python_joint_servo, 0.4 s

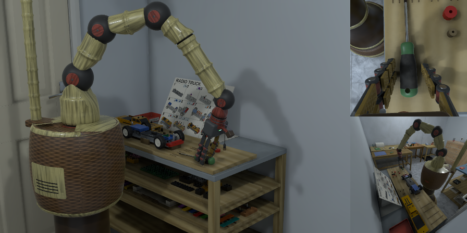R joints 72 30 36 80 15 51 -156, 247 -479 46, 11 34 -94, 95 -31 0, 50. Torso joints 254. Camera -1469 -1260 697, 85 46 -25, 47 -88 -1
arm.servo_j([1.257, 0.527, 0.633, 1.396, 0.270, 0.895, -2.715])
arm.gripper.move(0.050)
torso.move(0.254)

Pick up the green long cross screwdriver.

arm.servo_j([1.258, 0.529, 0.631, 1.394, 0.268, 0.898, -2.713])
arm.gripper.move(0.002)
